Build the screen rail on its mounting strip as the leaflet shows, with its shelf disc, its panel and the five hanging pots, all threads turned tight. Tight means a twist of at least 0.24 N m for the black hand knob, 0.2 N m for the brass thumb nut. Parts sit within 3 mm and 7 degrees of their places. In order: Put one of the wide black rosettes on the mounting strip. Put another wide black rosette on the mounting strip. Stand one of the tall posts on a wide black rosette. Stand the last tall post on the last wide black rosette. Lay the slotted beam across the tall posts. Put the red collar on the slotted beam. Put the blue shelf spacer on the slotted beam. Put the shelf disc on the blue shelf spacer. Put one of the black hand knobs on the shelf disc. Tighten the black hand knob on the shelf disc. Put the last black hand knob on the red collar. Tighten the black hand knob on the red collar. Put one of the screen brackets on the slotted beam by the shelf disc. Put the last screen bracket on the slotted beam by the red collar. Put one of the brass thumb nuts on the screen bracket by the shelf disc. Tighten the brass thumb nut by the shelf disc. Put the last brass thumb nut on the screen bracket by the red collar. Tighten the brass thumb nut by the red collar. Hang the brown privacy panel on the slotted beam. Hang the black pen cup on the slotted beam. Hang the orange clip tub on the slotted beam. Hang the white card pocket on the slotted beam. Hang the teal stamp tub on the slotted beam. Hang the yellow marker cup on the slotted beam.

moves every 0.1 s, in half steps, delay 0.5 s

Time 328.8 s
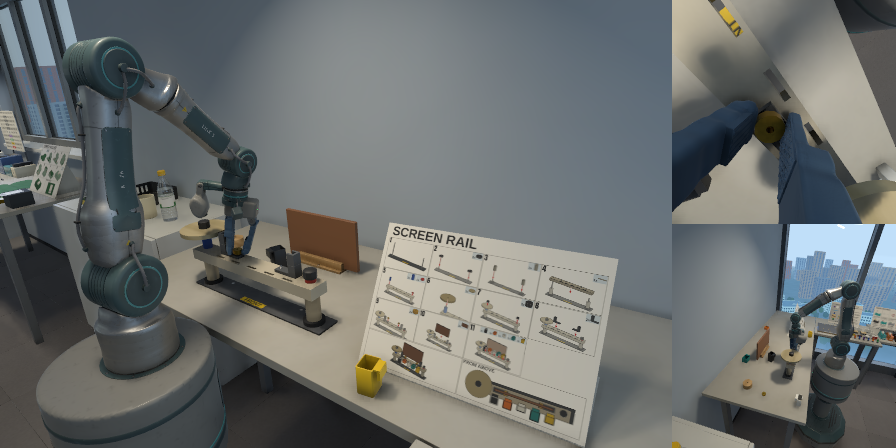C520 R418618527481598503403481513025e390496461

R511498499502608501500
R510498499502606500500
R510498495502604500500
R509498494502604500500
R507498492502604499500
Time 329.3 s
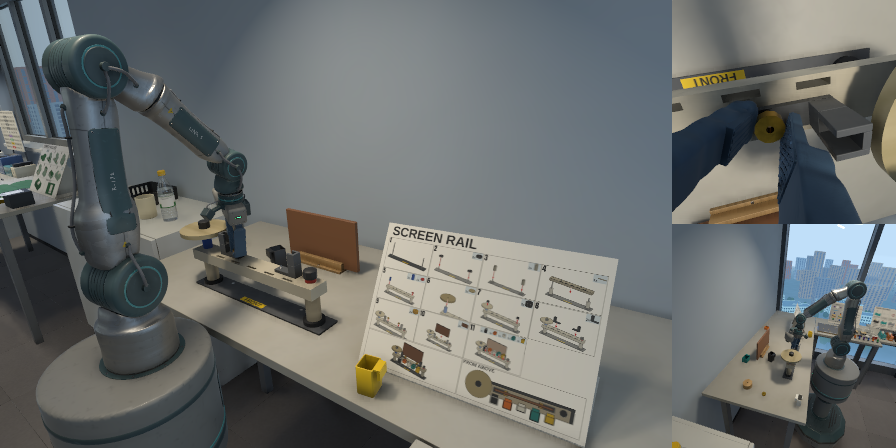C520 R421618530494598518466481592025e385495455

R508498490502606499500
R506498491501594499510
R503498499501524498508
R499500508500446500500
R493498510500404500500
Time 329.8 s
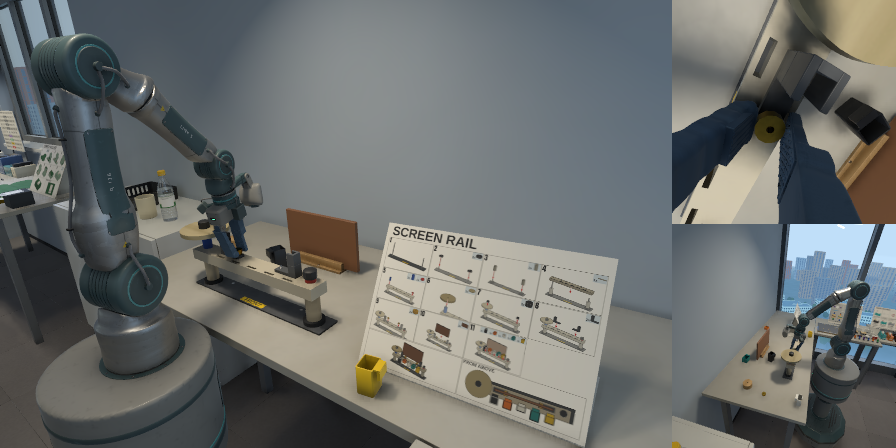C520 R424618529511598516554481582025e383495452

R489498510502396501500
R485498507501396501500
R486498505502396499500
R484496503502396499500
R483496498500394500500
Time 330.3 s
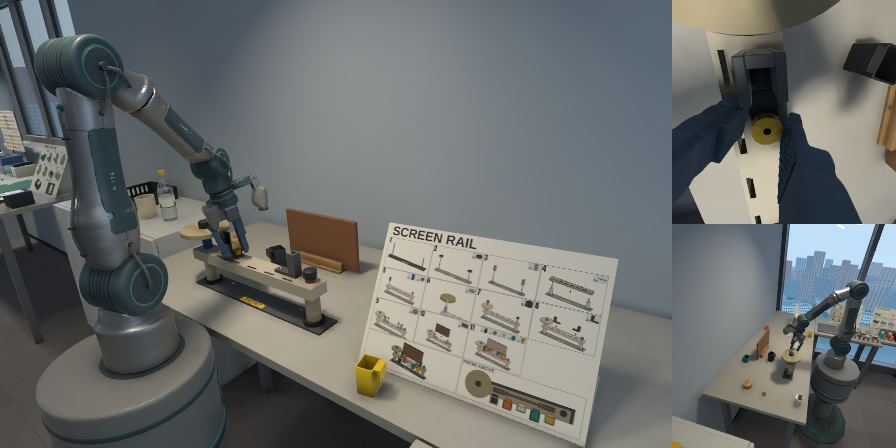C520 R425618529516598511581481556033e384495454

R482498495500390502500
R483500490500384502500
R483498488500380500500
R486498485500378500500
R489498482500376500500
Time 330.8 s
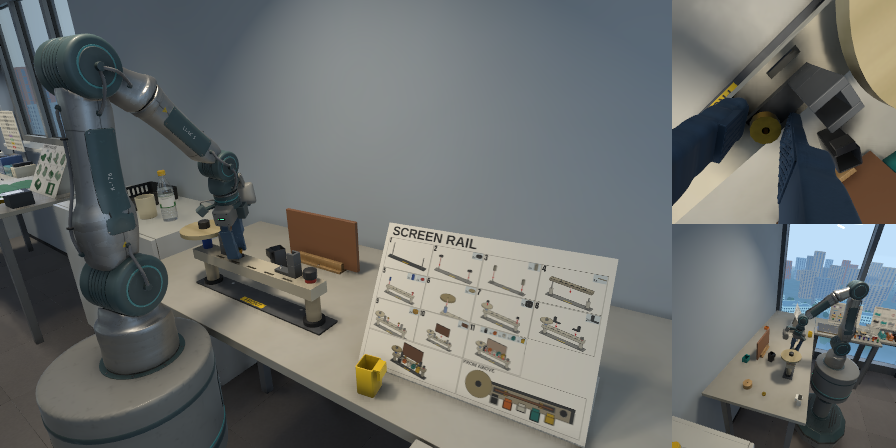C520 R421618531500598520495480598033e385495454

R493498480501376502500
R495498478501376502500
R501498480500378500500
R507498480500378500500
R511498482498378499500
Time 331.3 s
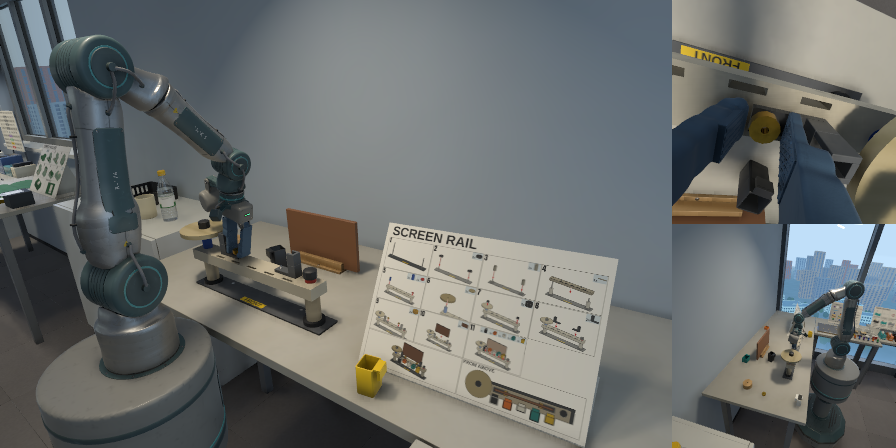C520 R418618529485598511418481554033e388495459

R513498484498378499500
R515498489500378500500
R516498495500378500500
R513498499500412500500
R506498499500460500500
